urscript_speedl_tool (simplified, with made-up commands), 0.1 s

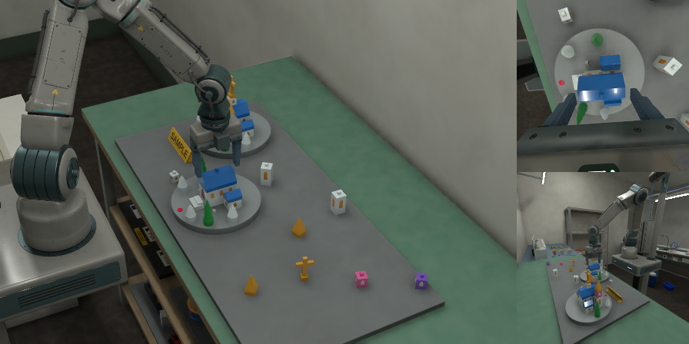R -98 1099 1461, 0 100 1, 89 -1 45, 87. Base. Camera 2052, 0 61 79, 100 0 0

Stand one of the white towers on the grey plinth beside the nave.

speedl(in_tool([-0.083, 0.133, -0.067, 0.00, 0.00, 0.04]), a=5)
rq_move(53)
set_base([0.000, 0.000, 0.00])
